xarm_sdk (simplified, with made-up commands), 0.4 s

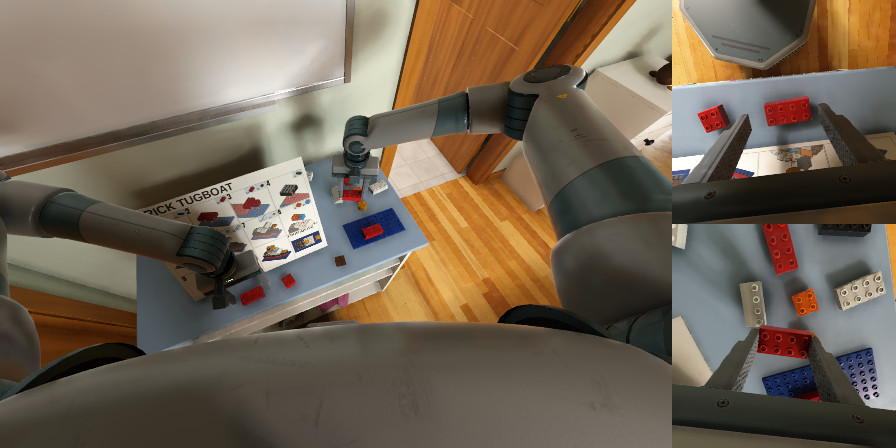R 598 -100 67, 7 0 -100, -15 -99 -1, 62. L 303 218 51, -6 -3 -100, -35 94 0, 88. Base. Head -5 61. Camera 122 -5 724, 49 -4 -87, -9 -100 0
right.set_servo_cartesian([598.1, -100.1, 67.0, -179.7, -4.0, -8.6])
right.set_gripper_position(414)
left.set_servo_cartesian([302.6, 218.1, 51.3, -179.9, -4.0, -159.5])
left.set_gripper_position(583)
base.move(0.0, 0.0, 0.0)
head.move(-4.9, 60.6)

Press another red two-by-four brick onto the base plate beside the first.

right.set_servo_cartesian([520.1, -141.4, 62.3, -179.9, -3.9, 13.6])
right.set_gripper_position(348)
base.move(0.0, -0.1, 0.0)
